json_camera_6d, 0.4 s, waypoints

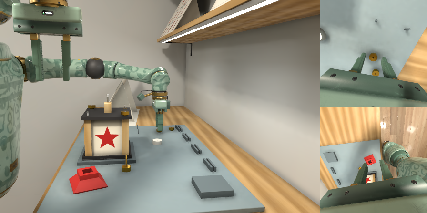R -201 -61 475, -2 98 18, -96 3 -26, 35. L -5 86 1092, -1 98 18, -15 -18 97, 46. Base. Camera 322, 2 -98 -18
{"right": {"position": [-0.201, -0.061, 0.475], "rotation": [0.263, 0.178, -0.948, -0.965, 0.032, -0.262], "gripper": 0.035}, "left": {"position": [-0.005, 0.086, 1.092], "rotation": [-0.988, 0.015, -0.152, -0.153, -0.181, 0.972], "gripper": 0.046}, "base": [0.000, 0.000, 0.000]}

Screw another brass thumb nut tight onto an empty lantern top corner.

{"right": {"position": [-0.202, -0.061, 0.475], "rotation": [0.263, 0.178, -0.948, -0.965, 0.032, -0.262], "gripper": 0.035}, "left": {"position": [-0.005, 0.096, 1.094], "rotation": [-0.988, 0.016, -0.153, -0.153, -0.181, 0.972], "gripper": 0.046}, "base": [0.000, 0.000, 0.000]}
